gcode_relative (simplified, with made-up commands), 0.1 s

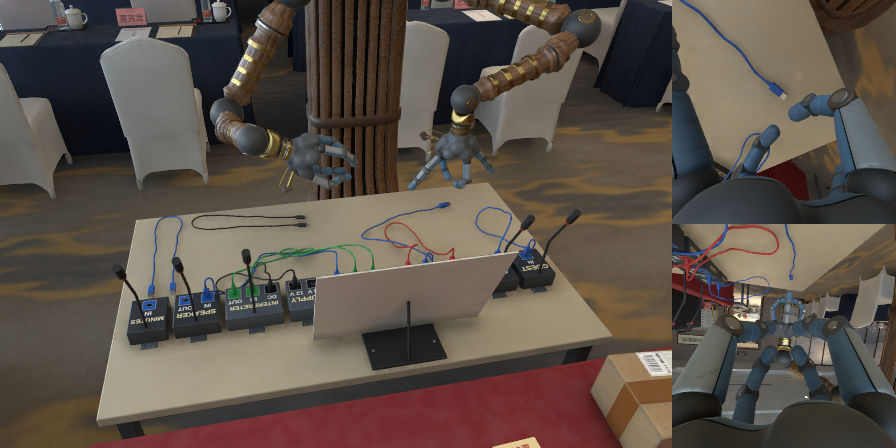R 533 -168 226, -9 90 -43, -80 19 57, 38, tips 0 -29 179, 29 0 179, 0 28 179, -29 0 179. L 468 195 89, 0 0 -100, -98 -18 0, 24, tips 0 22 163, 146 0 157, 0 -22 163, -146 0 158. Base. Camera 1772 -436 965, -79 15 -60, 19 98 0

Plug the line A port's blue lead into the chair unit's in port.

T1 G91 G1 X0.0 Y0.0 Z0.0 A0.0 B0.0 C0.0 S38.5
T2 G91 G1 X0.1 Y-0.3 Z-8.3 A0.0 B0.0 C0.0 S24.6
